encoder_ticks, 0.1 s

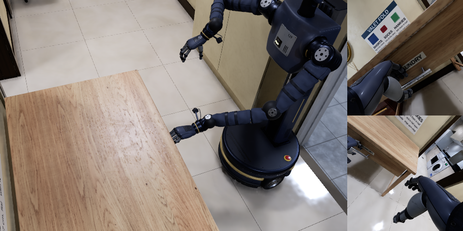R joints 42 64 -52 131 35 -78 63, 480 -253 887, 7 0 -100, 100 -5 7, 90, tips 15 -6 125, 21 99 125, 4 99 125, -12 100 122, -27 98 106. L joints 37 4 -48 43 -59 -27 100, 732 93 671, 57 0 -82, -82 0 -57, 37, tips 15 -21 124, 21 -72 125, 4 -75 126, -13 -72 122, -28 -75 109. Torso joints 651. Base. Camera 1206 1046 2046, -30 -60 -74, -92 38 6
2531,2779,1454,3536,2450,1165,2768,90,15,-6,125,21,99,125,4,99,125,-12,100,122,-27,98,106,2468,2097,1499,2532,1381,1737,3181,37,15,-21,124,21,-72,125,4,-75,126,-13,-72,122,-28,-75,109,651,0,0,2048

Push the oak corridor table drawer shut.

2531,2779,1453,3535,2449,1166,2768,90,15,-6,125,21,99,125,4,99,125,-12,99,122,-28,100,105,2428,2154,1491,2697,1538,1676,3022,36,15,-21,124,21,-72,125,4,-73,126,-13,-73,122,-28,-75,109,651,0,0,2048
